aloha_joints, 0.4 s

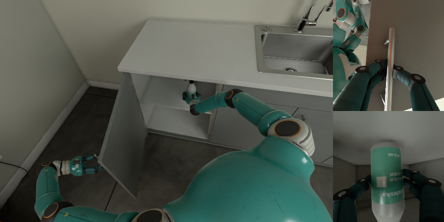R joints 90 38 -113 51 7 -54 47, 743 -354 610, 82 -44 -38, 47 88 -1, 61, tips 0 -42 145, 12 36 147, -12 35 146. L joints 72 66 -61 42 -27 101 -30, 504 332 752, -22 -90 -37, 97 -23 -1, 0, tips 0 7 144, 12 -1 144, -12 3 142. Torso joints 367. Camera 43 187 1558, 55 -26 -79, -51 -86 -7
[1.255, 1.149, -1.064, 0.742, -0.473, 1.755, -0.527, 0.00, 0.000, 0.007, 0.144, 0.012, -0.001, 0.144, -0.012, 0.003, 0.142, 1.563, 0.668, -1.975, 0.887, 0.121, -0.936, 0.822, 0.48, 0.000, -0.042, 0.145, 0.012, 0.036, 0.147, -0.012, 0.035, 0.146, 0.367]

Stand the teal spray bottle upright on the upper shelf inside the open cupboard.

[1.244, 1.160, -1.062, 0.749, -0.471, 1.751, -0.532, 0.00, 0.000, -0.016, 0.131, 0.012, 0.012, 0.137, -0.012, 0.011, 0.137, 1.540, 0.641, -1.969, 0.838, 0.109, -0.921, 0.830, 0.36, 0.000, -0.013, 0.139, 0.012, 0.012, 0.141, -0.012, 0.013, 0.141, 0.367]
